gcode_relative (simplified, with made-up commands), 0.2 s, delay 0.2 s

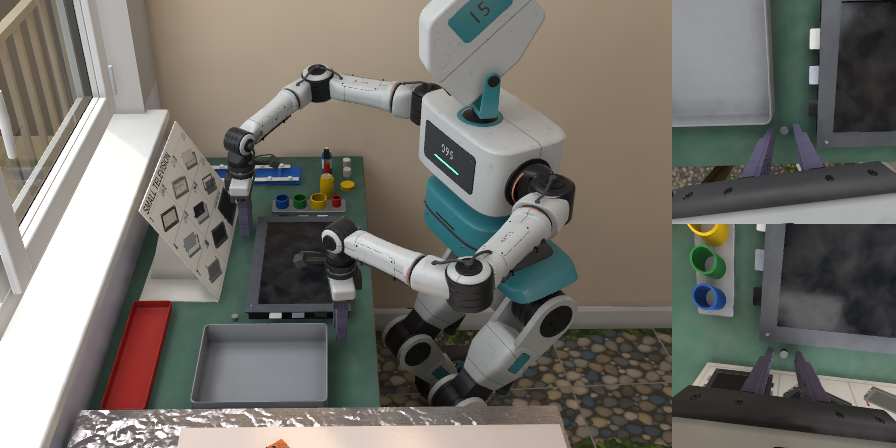R 517 -362 767, 0 0 -100, 47 88 0, 39. L 464 101 766, 1 0 -100, -31 -95 0, 34. Base. Camera 1008 1239 1949, -35 -74 -58, -90 43 -1

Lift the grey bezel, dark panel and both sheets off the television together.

T1 G91 G1 X4.4 Y28.3 Z9.0 A0.1 B-0.1 C-7.8 S38.9
T2 G91 G1 X-6.6 Y-2.7 Z7.7 A-6.2 B-0.4 C3.1 S33.8
